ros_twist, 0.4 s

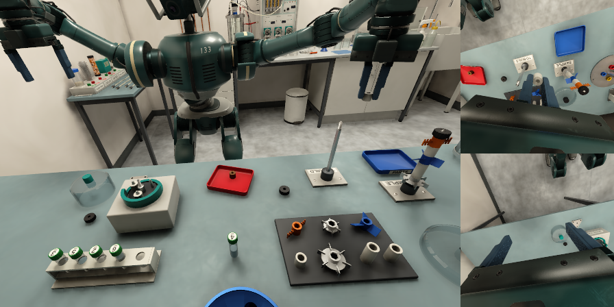R 350 -373 1083, 0 0 -100, 0 100 0, 110. L 514 458 1020, -1 1 -100, 47 88 1, 18. Base. Camera 977 131 1203, -82 -1 -57, 4 100 -7

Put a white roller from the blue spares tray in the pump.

right_twist: {linear: {x: 0.000, y: 0.000, z: 0.000}, angular: {x: 0.00, y: 0.00, z: 0.00}}
right_gripper: {position: 0.110}
left_twist: {linear: {x: 0.028, y: -0.234, z: 0.000}, angular: {x: -0.01, y: 0.01, z: -0.36}}
left_gripper: {position: 0.013}
cmd_vel: {linear: {x: 0.000, y: 0.000}, angular: {z: 0.000}}
